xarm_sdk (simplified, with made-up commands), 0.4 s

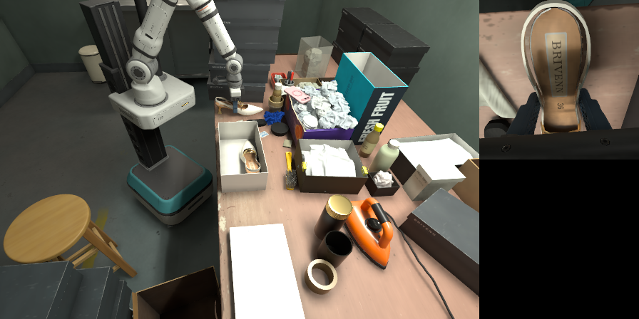R 395 246 38, 0 0 -100, -73 68 0, 47. Camera 1059 -532 742, -43 53 -73, 77 64 2
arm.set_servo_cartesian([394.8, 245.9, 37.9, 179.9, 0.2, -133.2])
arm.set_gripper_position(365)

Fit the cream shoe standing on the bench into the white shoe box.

arm.set_servo_cartesian([397.5, 241.6, 121.0, 179.9, 0.2, -139.1])
arm.set_gripper_position(316)
